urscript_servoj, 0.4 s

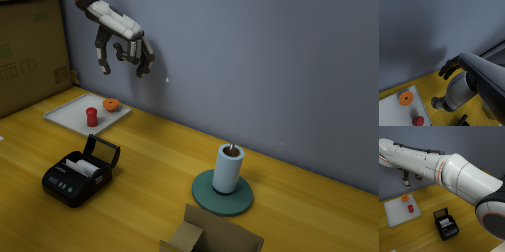R joints -43 44 58 -63 87 62, 683 409 932, 0 0 -100, 82 -57 0, 72, tips 21 20 176, 33 113 178, 9 113 178, -14 57 94, -31 55 85. Torso joints 426. Camera 260 -281 1262, 61 58 -54, 73 -68 10
servoj([-0.7485, 0.7723, 1.0079, -1.1001, 1.5156, 1.0833])
rq_move(120)
set_thumb([0.021, 0.020, 0.176])
set_index([0.033, 0.113, 0.178])
set_middle([0.009, 0.113, 0.178])
set_ring([-0.014, 0.057, 0.094])
set_little([-0.031, 0.055, 0.085])
set_torso([0.426])

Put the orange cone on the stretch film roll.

servoj([-0.8225, 1.0467, 0.6828, -1.1424, 1.6484, 1.0902])
rq_move(119)
set_thumb([0.022, 0.019, 0.176])
set_little([-0.030, 0.055, 0.085])
